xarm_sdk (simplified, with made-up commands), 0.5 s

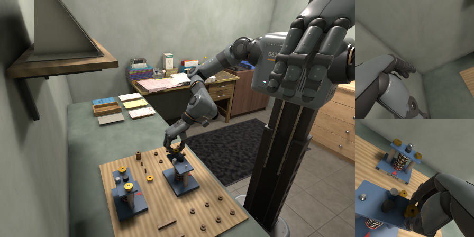R 484 -230 153, 1 2 -100, 90 -43 -1, 20, tips 17 27 123, 25 65 124, 6 62 123, -14 43 57. L 578 180 586, 0 0 -100, -100 -1 0, 96, tips 17 13 122, 29 -106 123, 6 -107 125, -18 -107 121. Base. Camera 917 282 674, -57 -66 -48, -76 65 1
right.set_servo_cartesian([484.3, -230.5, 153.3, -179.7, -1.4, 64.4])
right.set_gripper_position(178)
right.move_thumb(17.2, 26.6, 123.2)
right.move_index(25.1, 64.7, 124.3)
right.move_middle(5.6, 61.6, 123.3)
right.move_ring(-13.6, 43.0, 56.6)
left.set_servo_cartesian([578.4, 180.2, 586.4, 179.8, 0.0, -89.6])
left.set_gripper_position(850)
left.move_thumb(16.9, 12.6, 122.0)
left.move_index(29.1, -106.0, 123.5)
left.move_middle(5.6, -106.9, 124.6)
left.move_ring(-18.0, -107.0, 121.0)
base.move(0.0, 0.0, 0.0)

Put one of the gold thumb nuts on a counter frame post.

right.set_servo_cartesian([484.5, -229.8, 153.6, -180.0, -1.1, 38.0])
right.set_gripper_position(45)
right.move_thumb(18.4, 43.2, 118.8)
right.move_index(24.2, 54.6, 121.4)
right.move_middle(5.6, 54.3, 120.1)
right.move_ring(-13.5, 43.1, 56.7)
left.set_servo_cartesian([579.2, 180.5, 585.6, 179.7, 0.0, -89.6])
